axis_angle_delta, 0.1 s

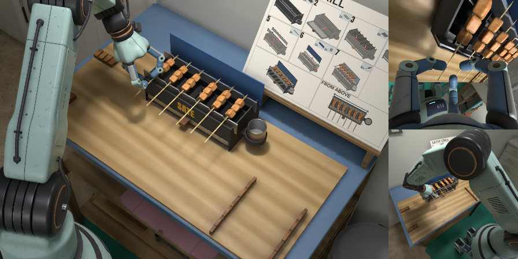R 484 146 136, 3 -41 -91, -3 -91 41, 28, tips 0 -23 133, 19 11 133, -19 11 133. Base. Camera -260 -525 1242, 49 34 -80, 58 -82 0

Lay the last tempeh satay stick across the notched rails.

position: -2.2 0.1 1.9; rotation: 1.00 0.03 0.00 3.6; gripper: 4.9; thumb: 0.0 -1.0 0.1; index: 1.0 0.5 0.1; middle: -1.0 0.6 0.1
